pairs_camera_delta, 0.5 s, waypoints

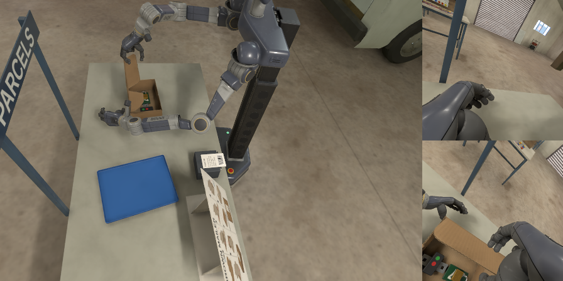R -366 -389 1211, -1 52 85, -97 20 -14, 44, tips 15 17 124, 24 76 125, 6 76 125, -10 40 66, -21 39 59. L -507 -159 1308, -25 -43 87, 97 -7 24, 80, tips 15 1 124, 21 -94 125, 4 -94 125, -13 -95 122, -27 -95 107. Base. Camera 1117, 15 -58 -80

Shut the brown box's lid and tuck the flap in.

R: position x=-43 y=+64 z=-6 rotation rx=-0.3 ry=+4.4 rz=-5.4 grip=+1 thumb thumb_x=+0 thumb_y=+0 thumb_z=+0 index index_x=+0 index_y=+0 index_z=+0 middle middle_x=+0 middle_y=+0 middle_z=-1 ring ring_x=+0 ring_y=+0 ring_z=-1 little little_x=-1 little_y=+0 little_z=-1 | L: position x=-6 y=-4 z=+13 rotation rx=+0.9 ry=-0.2 rz=-0.8 grip=-1 thumb thumb_x=+0 thumb_y=+0 thumb_z=+0 index index_x=+0 index_y=+0 index_z=+0 middle middle_x=+0 middle_y=+0 middle_z=+0 ring ring_x=+0 ring_y=+0 ring_z=+0 little little_x=+0 little_y=+0 little_z=+0 | base forward=+0 left=+0 turn_left=+0.0
